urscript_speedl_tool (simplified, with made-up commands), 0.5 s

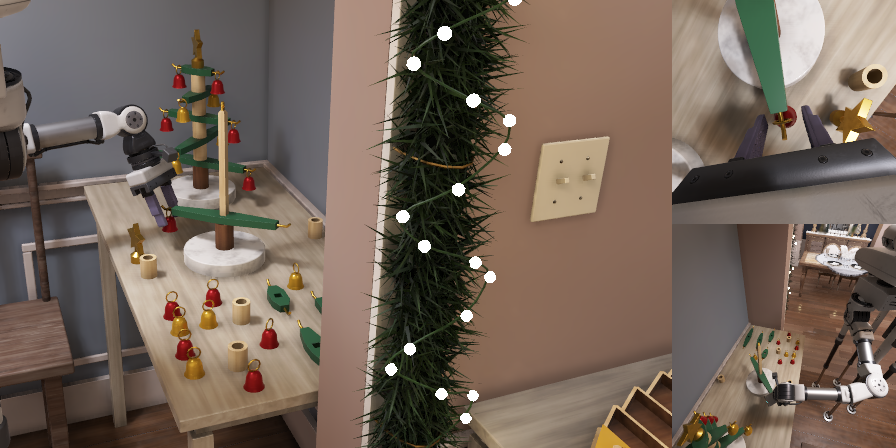R -338 725 1620, 37 92 -14, -35 0 -94, 48. Base. Camera 800, 2 41 91, 100 -4 0

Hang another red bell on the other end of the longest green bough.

speedl(in_tool([0.124, 0.005, -0.165, 0.31, -0.01, -0.73]), a=5)
rq_move(144)
set_base([0.000, 0.000, 0.000])
